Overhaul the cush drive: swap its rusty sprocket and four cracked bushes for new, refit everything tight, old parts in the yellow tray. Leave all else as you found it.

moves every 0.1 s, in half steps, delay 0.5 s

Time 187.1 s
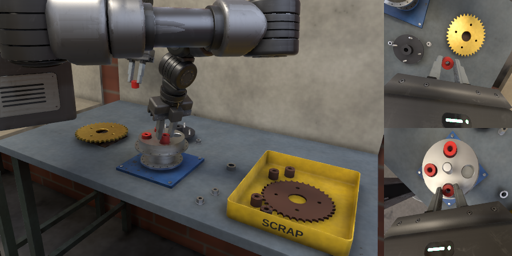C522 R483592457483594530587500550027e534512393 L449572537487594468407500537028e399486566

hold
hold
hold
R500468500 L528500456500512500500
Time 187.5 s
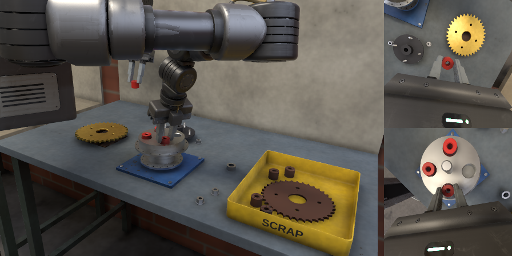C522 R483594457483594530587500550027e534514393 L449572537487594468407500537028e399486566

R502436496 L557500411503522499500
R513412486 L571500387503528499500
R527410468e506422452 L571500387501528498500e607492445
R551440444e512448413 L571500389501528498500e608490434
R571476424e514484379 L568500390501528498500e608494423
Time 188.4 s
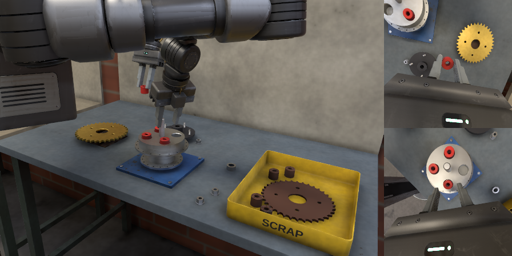C522 R485579454483594530587500549042e535501388 L461572517482594472415500553028e418485557

R567504427 L562516398498528499500
R550502446 L557532411497528501500
R528502471 L535554445497524501500
L513568481498516499500
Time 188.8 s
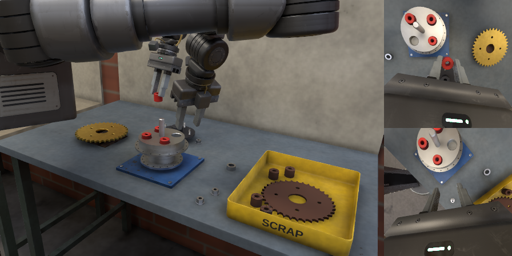C522 R501576437483594530587500550042e536500361 L476572493477594477428499569028e440484539

L500560504
L497538507
L498518504500500500500
L499508497
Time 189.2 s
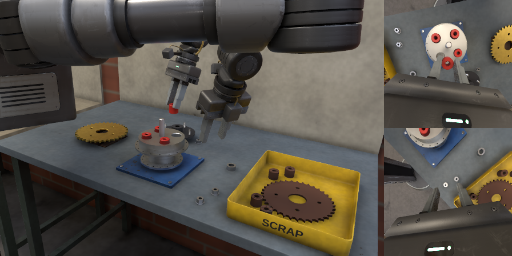C522 R515577421482594530587500550042e532502340 L489575472471594482444499583028e457486514

hold
L500500500
R499500502
hold
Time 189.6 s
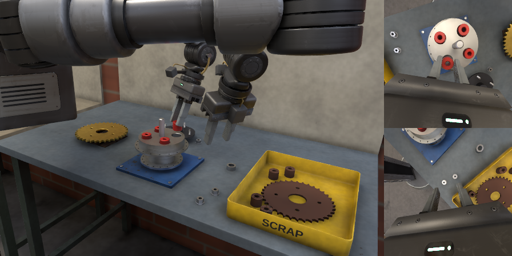C522 R516578420483594530587500550042e532503339 L490587470470594483450500587028e460494510

hold
hold
hold
hold
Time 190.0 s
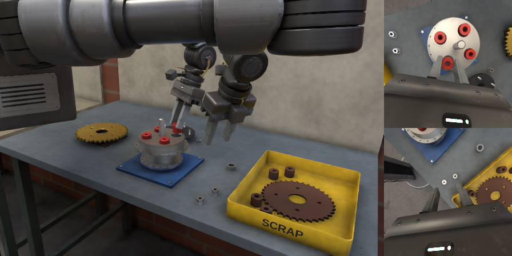C522 R517578420483594530587500550042e532503339 L490588469470594483450500587028e461495509

hold
hold
hold
L498502499
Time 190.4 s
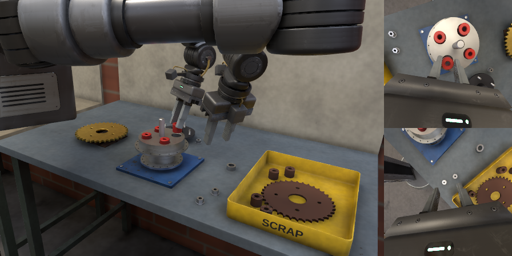C522 R516578420483594530587500550042e532503339 L490588469470594483450500587028e461495510

L497506501
L497508503
L497510503
L497510501
L498510499
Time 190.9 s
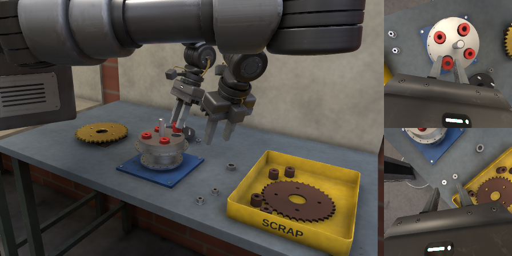C522 R516578420483594530587500550042e532503339 L490588469470594483450500587028e461495510

L500510500
L500512500
L500512500
L500510500
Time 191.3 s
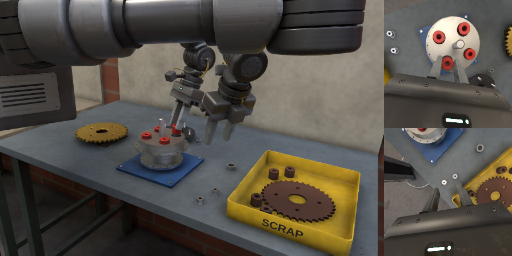C522 R516578420483594530587500550042e532503339 L490590470470594483450500587028e461496510

L500510500
L499510502
L499508502500500500514
L500504500
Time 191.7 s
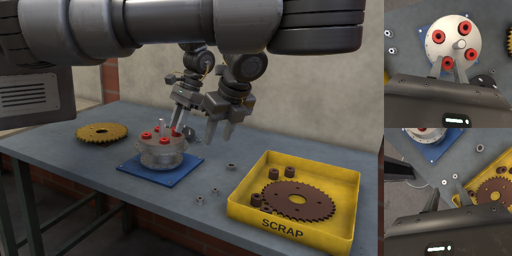C522 R516578420483594530587500550042e532503339 L490592470470594483450500587028e461498510

hold
hold
hold
hold
